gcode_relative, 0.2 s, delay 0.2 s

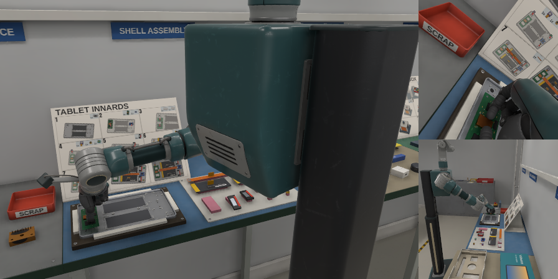R 508 176 21, 2 3 -100, 97 -25 1, 4, tips 18 32 107, 18 59 109, 7 45 64, -10 41 58, -22 41 52. Base. Camera -290 382 530, 74 -57 -35, -61 -79 0

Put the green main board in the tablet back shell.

G91 G1 X0.4 Y0.4 Z-3.1 A0.2 B0.0 C0.0 S0.0
